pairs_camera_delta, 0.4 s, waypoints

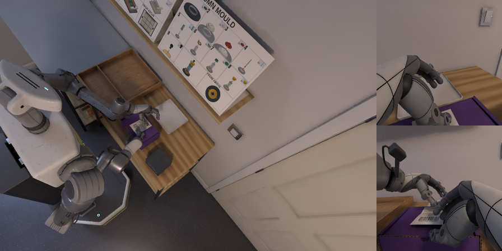R -323 51 1350, -21 -45 87, 88 -47 -3, 28, tips 15 29 135, 26 73 135, 7 73 135, -11 44 71. L -224 -29 1406, 36 69 63, -81 57 -15, 60, tips 12 -13 134, 26 -89 135, 7 -90 136, -11 -43 71. Base. Camera 1400, 19 -40 -90

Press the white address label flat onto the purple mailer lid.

R: position x=+8 y=+10 z=-10 rotation rx=+0.0 ry=-0.1 rz=+0.0 grip=+10 thumb thumb_x=-1 thumb_y=-7 thumb_z=-1 index index_x=+0 index_y=+7 index_z=+0 middle middle_x=+0 middle_y=+7 middle_z=+0 ring ring_x=+0 ring_y=-1 ring_z=-1 | L: position x=-9 y=+1 z=+2 rotation rx=+1.0 ry=+0.3 rz=-0.3 grip=+13 thumb thumb_x=-2 thumb_y=+14 thumb_z=+0 index index_x=+0 index_y=+0 index_z=+0 middle middle_x=+0 middle_y=-1 middle_z=+0 ring ring_x=+0 ring_y=+0 ring_z=-1 | base forward=+1 left=+0 turn_left=+0.0
